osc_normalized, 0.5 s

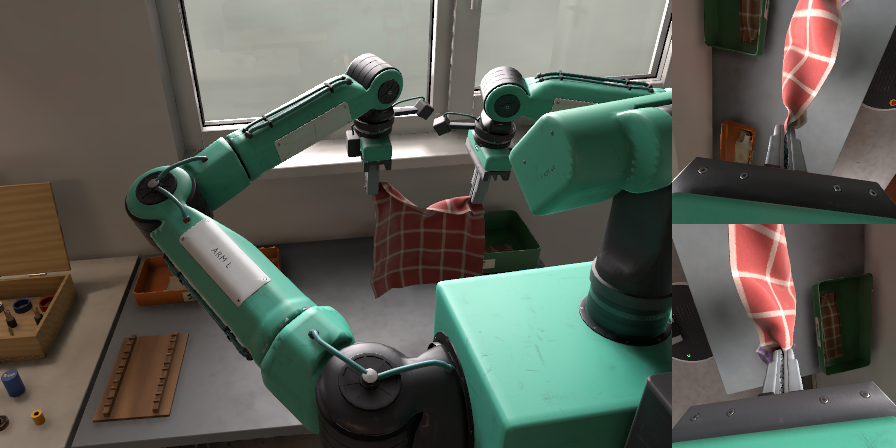R 560 -42 314, 17 7 -98, 99 -4 17, 2. L 575 155 349, 17 -1 -98, -98 4 -17, 2. Base. Camera -316 327 829, 85 -10 -52, -14 -99 -4

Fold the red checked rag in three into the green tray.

[0.000, -0.040, -0.002, 0.006, 0.000, 0.000, 0.92, 0.000, -0.041, 0.005, 0.006, 0.000, 0.000, 0.96, 0.000, -0.554, 0.001]
